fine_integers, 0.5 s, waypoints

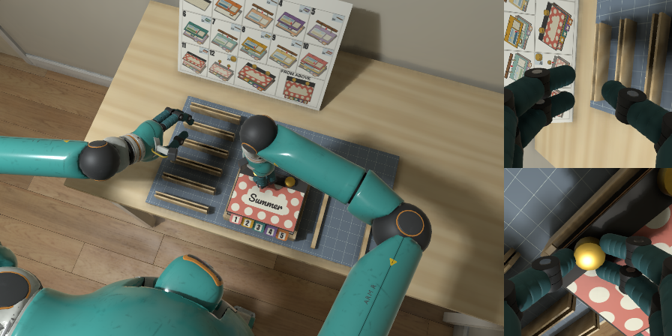R 442 -40 902, 0 0 -100, -65 -76 0, 16, tips 0 -18 145, 12 17 146, -12 14 146. L 467 147 976, 69 -33 -64, -69 -2 -73, 20, tips 0 19 146, 12 -18 147, -12 -18 147. Base. Camera 164 -121 1839, 29 10 -95, 31 -95 0
44211,-3982,90235,-29445,10814,1,1596,0,-1777,14539,1152,1707,14617,-1152,1350,14602,46674,14683,97585,-17088,19325,-11032,2020,0,1945,14577,1151,-1775,14683,-1151,-1796,14684,0,0,0

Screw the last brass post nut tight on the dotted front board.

44451,-4367,90213,-19183,24863,-124,124,0,-983,14274,1152,1083,14410,-1152,958,14468,46707,14657,97547,-17087,19318,-11054,2018,0,2001,14590,1151,-1782,14679,-1152,-1803,14679,11,8,3
